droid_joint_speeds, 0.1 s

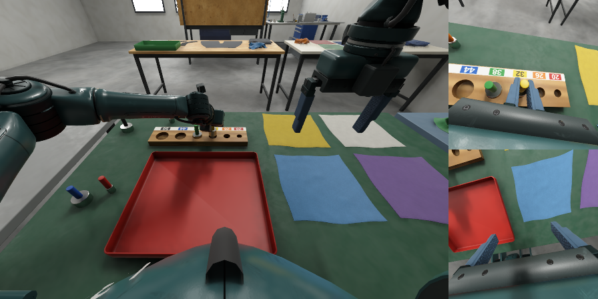R joints 133 50 -104 113 -57 98 -118, 365 -201 258, 0 0 -100, 0 -100 0, 110. L joints 97 22 -106 90 -129 57 76, 628 48 88, 71 -11 -70, -15 -99 0, 15. Torso joints 317. Base. Head 0 43. Camera 112 0 430, 73 0 -68, 0 -100 0

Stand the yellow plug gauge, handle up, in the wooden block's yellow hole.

[0.00, 0.00, 0.00, 0.00, 0.00, 0.00, 0.00, 0.00, -0.02, 0.01, -0.01, 0.01, -0.03, -0.01, 0.01, 0.91, 0.000, 0.000, 0.000, 0.00, 0.00, 0.00]
